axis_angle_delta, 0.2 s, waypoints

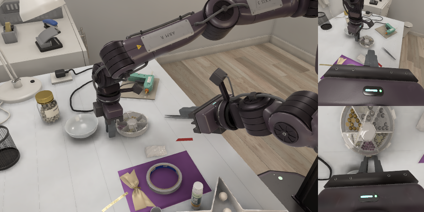R 690 -305 13, 9 1 -100, -8 100 0, 17. L 521 -134 163, 31 -82 -48, -94 -35 -1, 0. Camera 776 309 573, -30 -73 -61, -92 39 -1

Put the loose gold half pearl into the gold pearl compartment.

right position: 0.0 0.0 -0.3; gripper: 0.8
left position: 0.0 0.0 0.0
